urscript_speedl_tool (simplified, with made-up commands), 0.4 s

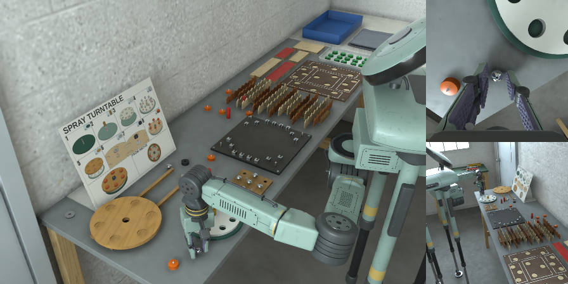R -50 966 881, 0 100 1, 95 0 30, 28. Base. Camera 992, 0 56 83, 100 1 0

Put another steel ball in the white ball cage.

speedl(in_tool([0.000, 0.000, 0.001, 0.00, 0.00, 0.00]), a=5)
rq_move(255)
set_base([0.000, 0.000, 0.000])
